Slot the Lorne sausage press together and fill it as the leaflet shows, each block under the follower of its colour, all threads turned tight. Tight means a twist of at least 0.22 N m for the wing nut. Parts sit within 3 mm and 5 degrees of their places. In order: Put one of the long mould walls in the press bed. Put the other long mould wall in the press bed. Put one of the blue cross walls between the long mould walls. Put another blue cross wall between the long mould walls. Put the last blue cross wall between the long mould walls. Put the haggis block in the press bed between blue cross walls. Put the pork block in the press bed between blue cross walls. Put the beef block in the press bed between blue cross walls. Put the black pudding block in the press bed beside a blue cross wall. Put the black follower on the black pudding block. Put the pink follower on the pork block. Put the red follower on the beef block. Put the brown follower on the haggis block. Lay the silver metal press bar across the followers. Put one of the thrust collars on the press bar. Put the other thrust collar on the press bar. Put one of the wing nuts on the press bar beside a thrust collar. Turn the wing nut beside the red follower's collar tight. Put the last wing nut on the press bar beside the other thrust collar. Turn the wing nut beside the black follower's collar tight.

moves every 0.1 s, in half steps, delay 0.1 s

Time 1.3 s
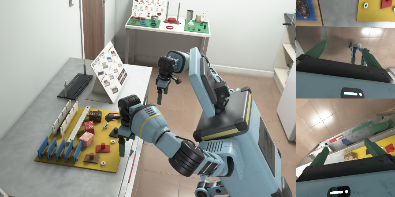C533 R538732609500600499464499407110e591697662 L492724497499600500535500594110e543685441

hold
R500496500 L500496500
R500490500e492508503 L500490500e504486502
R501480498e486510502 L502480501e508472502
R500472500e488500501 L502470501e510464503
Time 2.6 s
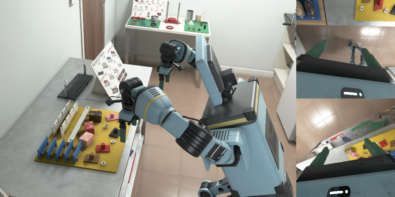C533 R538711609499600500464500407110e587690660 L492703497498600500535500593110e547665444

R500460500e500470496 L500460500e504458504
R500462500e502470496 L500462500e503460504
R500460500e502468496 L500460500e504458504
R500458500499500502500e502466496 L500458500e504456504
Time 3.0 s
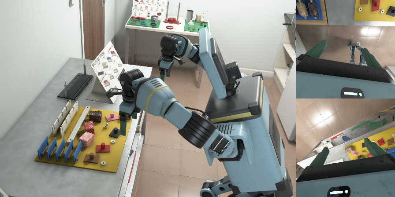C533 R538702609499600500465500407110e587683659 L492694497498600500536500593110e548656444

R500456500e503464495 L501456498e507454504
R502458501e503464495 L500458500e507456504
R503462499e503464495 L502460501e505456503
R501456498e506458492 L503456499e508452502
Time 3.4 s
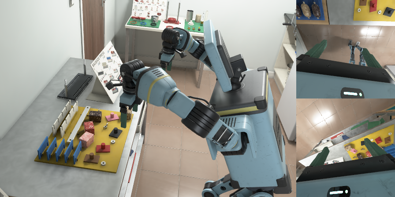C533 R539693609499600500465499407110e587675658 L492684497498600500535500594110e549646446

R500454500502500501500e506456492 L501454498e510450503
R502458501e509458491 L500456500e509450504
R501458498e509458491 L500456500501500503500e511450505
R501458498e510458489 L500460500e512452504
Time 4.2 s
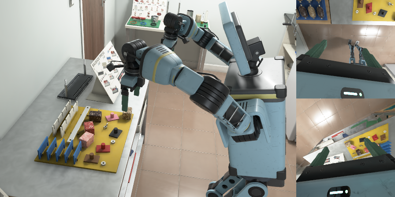C533 R539673608498600500464500407110e591656653 L493665497497600501536500593110e553624448

R497478501e518468482 L497476501500500500500e508466515
R497490501499500497500e515478483 L496490500499500497500e504478515
R496498503e508492488 L493500501499500497500
R495506502499500497500 L495508502
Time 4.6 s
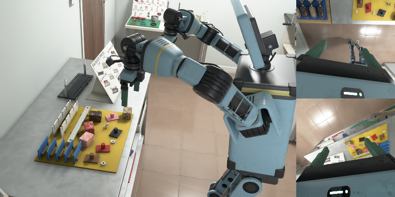C533 R539669608499600500464500407110e595649649 L492661497498600500536500593110e555617451

R497504501
hold
hold
L503494499500500500500
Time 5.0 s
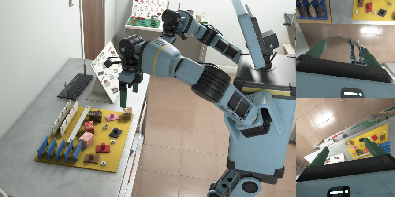C533 R538670609500600499465500406110e595650648 L492662497499600500536500593110e554617452

R501498503500504500460
R499500511500514500460e512486508
R502508519499524502460e523476516
R504524524501530503460e530480521
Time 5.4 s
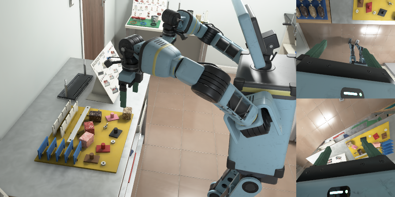C533 R538671610500600499458500409087e596648649 L491662497499600500536500593110e554617453

R504538529502534501460e531484524
R503546530500536500462e529486523
R501546530500538500500e527492522
R501540530499538502500e522502520
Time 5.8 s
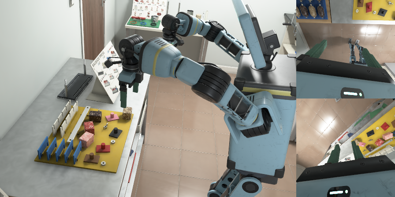C533 R538680616500600500435500424030e602645654 L492662497499600500536500593110e554617453

R503546530500536500500
R504546529502536501500
R502548528502536501500
R501544530500536500500
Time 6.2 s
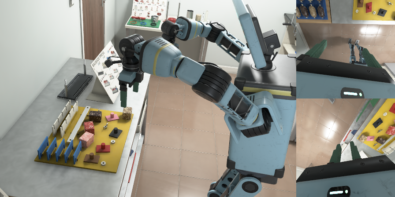C533 R539690623500600500416500445028e606647658 L492662497499600500536500593110e554617453

R503544530500536500500
R504546529499536502500
R502546528501536503500
R503546530502536501500
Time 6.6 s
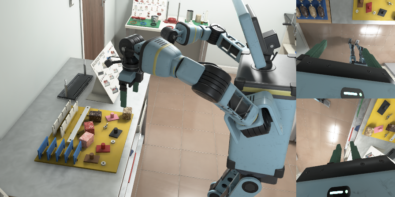C533 R539700629499600500404499471028e608652662 L492662497499600500536500593110e554617453

R503546530500536500500
R501546530500536500500
R501546530500536500500
R502546528500536500500
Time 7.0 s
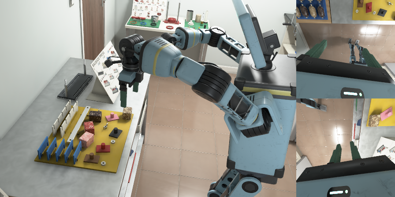C533 R540711636500600500400500498028e611657665 L492662497499600500536500593110e554617453

R504546529502538501500
R503546530502538501500
R503546530500536500500
R501546530500536500500
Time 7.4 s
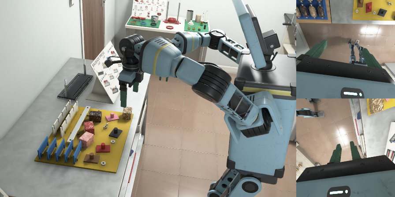C533 R540721642500600500404500527028e613662667 L492662497499600500536500593110e554617453

R502546528502536501500
R504546529502536501500
R504546529500536500500
R501546530499536502500
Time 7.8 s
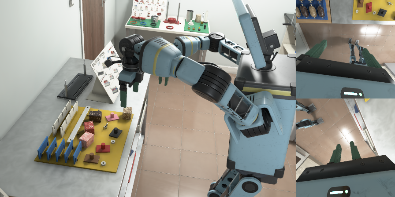C533 R541732649500600501415500553028e614667668 L492662497499600500536500593110e554617453

R503546530500536500500
R504546529500536500500
R503542526502532501500
R501532521502524501500
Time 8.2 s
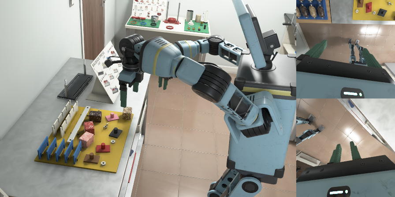C533 R541742655501600500433500574028e615671669 L492662497499600500536500593110e554617453

R501520512500516500500
R500508504
hold
hold
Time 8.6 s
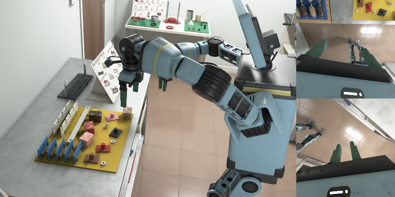C533 R541746658501600500441500580028e615674669 L492662497499600500536500593110e554617453

hold
B501498503
B502495506
B503492509
B504490513
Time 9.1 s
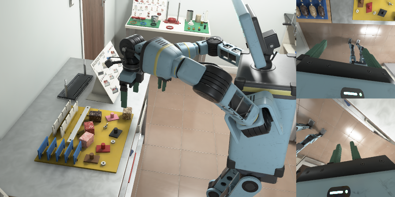C533 R540746658501600500440500580028e614674670 L492662497499600500534500594110e555617453

B505488516
B506485519
B507483522
B508480525
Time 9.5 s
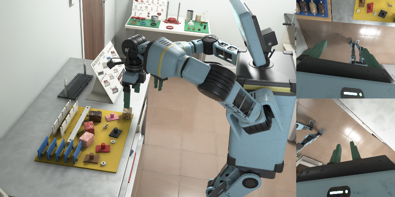C533 R533746659501600500435500576028e608674675 L494662495499600500529500596110e559617455

B509478528
B510476530
B511475533
B512473535
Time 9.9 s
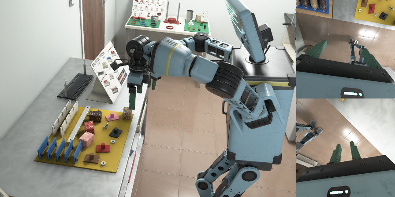C533 R522746660501600500429500570028e595674682 L498662494499600500521500598110e566617459

B513471538
B514469540
B514467542
B515466543
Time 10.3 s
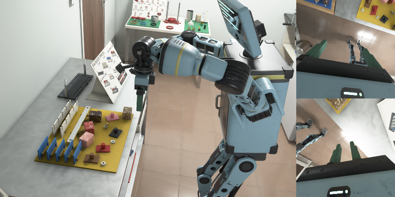C533 R507746660500600500421500561028e578674690 L503662492499600500509500600110e574617465

B515465545
B516464546
B516464548
B517463549
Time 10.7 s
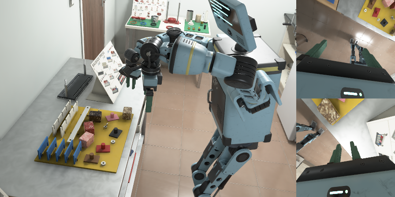C533 R490746658500600501413500550028e556674698 L509662492499600500495500600110e584617475

B517462549
B517462549
B517462550
B517461550
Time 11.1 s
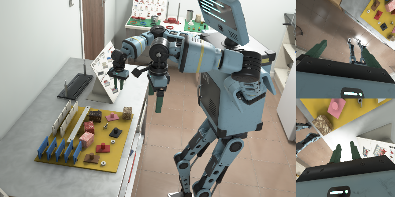C533 R472746653500600501407500536028e531674702 L516662491499600499480500598110e592617486

B517461549
B517462549
B517463549
B517463548
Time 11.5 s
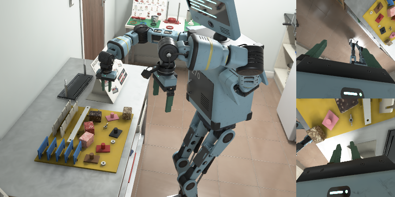C533 R454746645500600501402500521028e505674703 L523661492499600499465500594110e599617498

B516464547
B515465545
B515466544
B514467542
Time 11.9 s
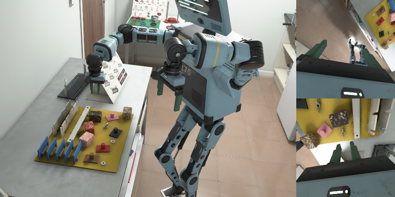C533 R439746635500600501400500507028e481674700 L529662494499600499452500588110e603617511

B514468541
B513470539
B512472536
B511474533
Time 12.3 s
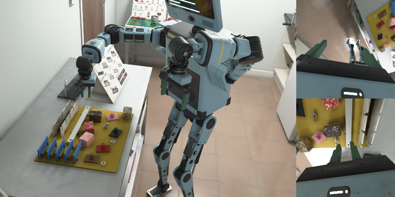C533 R427746625500600501400500494028e460674694 L534662496499600499441500581110e606617523

B510476531
B510478529
B509480526
B507482523
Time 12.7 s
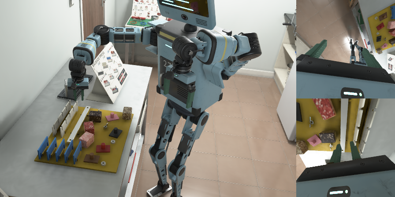C533 R419746617500600501401500485028e445674688 L538662498500600499434500575110e607617532

B506484520
B505486517
B505489514
B504492511
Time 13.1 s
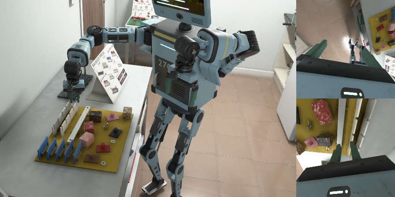C533 R415746611500600501402500479028e436674684 L540661500500600499430500571110e607617538

B502495507
B501497504
hold
hold
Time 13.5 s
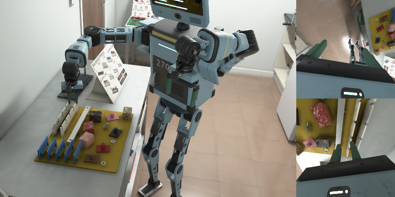C533 R413746609500600501403500477028e432674681 L541662500500600499428500570110e607617540

hold
hold
R495500506500508500500
R487504513500518500500
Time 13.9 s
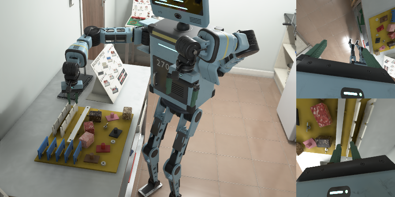C533 R413746609500600501402500478028e432674681 L541662500500600499428500570110e607617540

R481524520500526500500
R477542524500532500500
R474550525499534502500
R475548523499532502500
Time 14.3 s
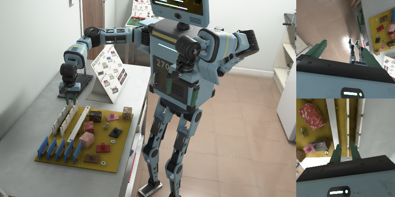C533 R409752613500600501400500499028e432676683 L541662500500600499428500570110e607617540

R481538520500526500500
R488526514500518500500
R493512505499510502500
R499504502
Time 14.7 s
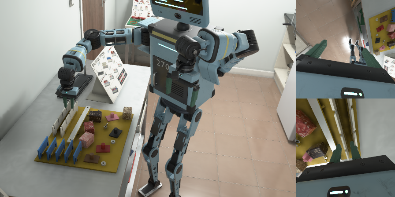C533 R405760617500600500401500517028e432680685 L541662500500600499428500570110e607617540

hold
R500500500
R500502496
R504506478498498499500
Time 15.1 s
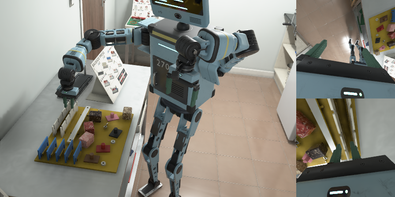C533 R405760617500600500402500518028e432680685 L541662500500600499428500570110e607617540

R509512460498496499500
R506524465498496499500
R504534478
R502538492500498500500
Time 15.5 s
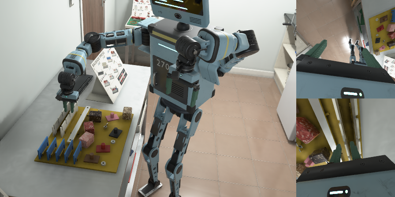C533 R406764610501600499401501515028e433683679 L541662500500600499428500570110e607617540

R501532498
R500520500
R500506500
hold
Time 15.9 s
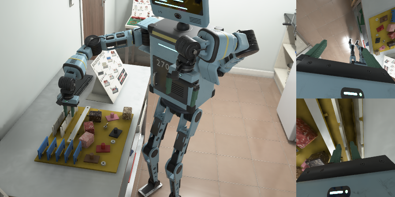C533 R406769610501600499401501515028e434686676 L541662500500600499428500570110e607617540

R499500502500500500472
hold
R500500500
hold
hold
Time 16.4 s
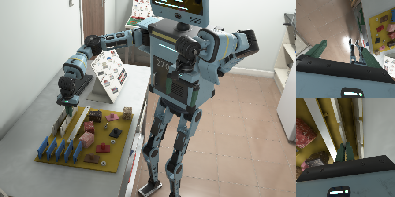C533 R406769610501600499401501515006e434686676 L541662500500600499428500570110e607617540

hold
R500496500
R500474500
R499448502
R496432507
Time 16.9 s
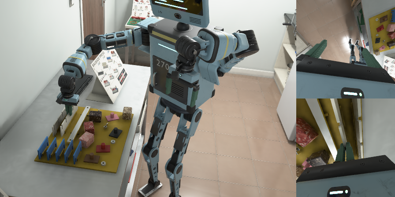C533 R406766610500600499401501514005e434685677 L541662500500600499428500570110e607617540

R493428519
R489418532500502500500e493454541
R484414546e494452553
R483424565500502500500
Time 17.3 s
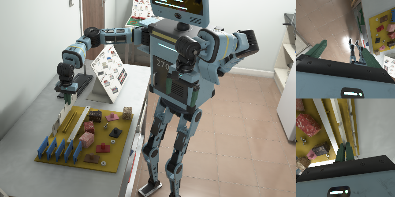C533 R404748615500600499401500515005e432677684 L541661500500600499428500570110e607617540

R487446585501504498500
R490466598
R492484606501502498500
R492496606501504498500
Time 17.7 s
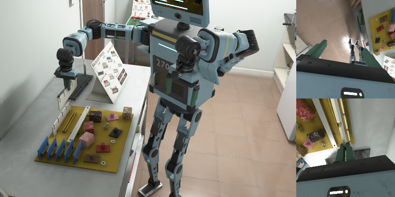C533 R402738635500600499401500517005e432671702 L541662500500600499428500570110e607617540

R494498606
R496500607502502501500
R494500606502504501500
R494500606
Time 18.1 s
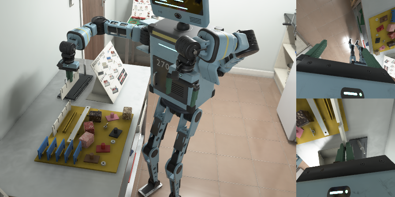C533 R400738658500600499402500519005e438671722 L541662500500600499428500570110e607617540

R497506606501502498500
R500522600500504500500
R502540595
R507560581503502499500
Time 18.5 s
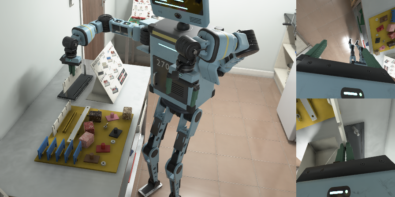C533 R400741681500600499402500522005e447673739 L541662500500600499428500570110e607617540

R511574563
R511566546500502500500
R508548529
R505524513
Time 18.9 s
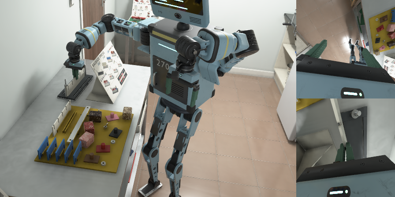C533 R402756694501600500403501523005e452674745 L541662500500600499428500570110e607617540

R501506503
R500500500
hold
R500500504501500498500
R503506521497500492500
R506512541493500483500
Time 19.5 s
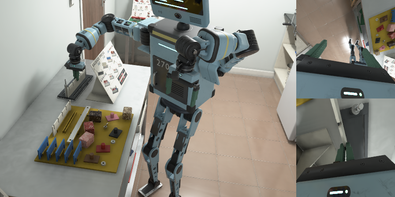C533 R402758695501600500403501523005e452674746 L541662500500600499428500570110e607617540

R507518562490502475500
R508522571492502471500
R507518563493502474500
R506512546494500481500
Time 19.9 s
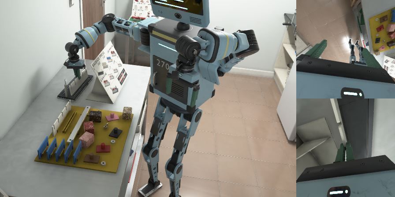C533 R403762707518598494405519523005e453674747 L541662500500600499428500570110e607617540

R504506524496500489500
hold
hold
R500500500
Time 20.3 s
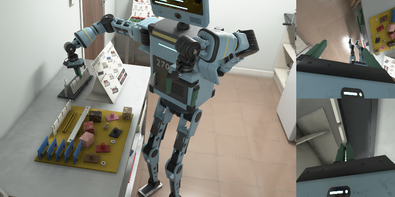C533 R404764714527596490407528523005e452675745 L541662500500600499428500570110e607617540

hold
R497510501
R495518502
R496516503
